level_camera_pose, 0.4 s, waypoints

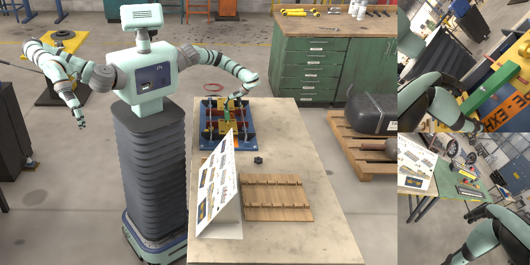R -454 715 1123, 0 100 0, 58 0 -82, 81, tips 13 -10 103, 18 89 104, 3 90 105. L 200 1023 1739, 1 100 0, 100 -1 5, 59, tips 12 -3 105, 18 -75 106, 3 -75 106. Base. Camera 1151, 0 57 82, 100 0 0
R387679531500600500558500418081t500500500i500500500m500500500 L550756685501600500600499505059t500500500i500500500m500500500 B500500500

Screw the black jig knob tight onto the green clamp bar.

R387679530500600500558500418081 L576751660501600500596499529060
